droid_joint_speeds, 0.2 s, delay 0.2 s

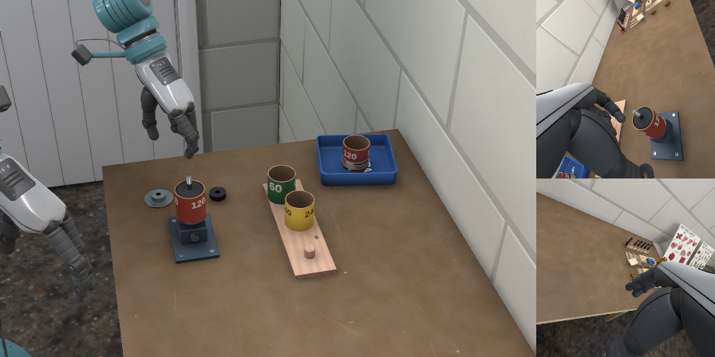R joints 74 17 -44 102 33 -109 49, 566 -103 262, 0 0 -100, 100 0 0, 96, tips 15 -12 123, 21 106 124, 4 106 125. L joints 79 76 -78 133 52 -63 54, 447 274 154, 0 0 -100, -98 19 0, 44, tips 16 -5 122, 15 -84 119, 6 -44 74. Torso joints 274. Base. Camera 1141 -562 916, -42 67 -61, 85 53 0

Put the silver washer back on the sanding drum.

[0.00, 0.00, 0.00, 0.00, 0.00, 0.00, 0.00, 0.00, 0.000, 0.000, 0.000, 0.000, 0.000, 0.000, 0.000, 0.000, 0.000, -0.63, 0.03, -0.34, -0.09, -1.10, 0.37, 0.64, 0.73, 0.001, -0.010, -0.003, -0.001, 0.003, -0.001, 0.000, 0.000, 0.000, 0.000, 0.000, 0.000, 0.00]
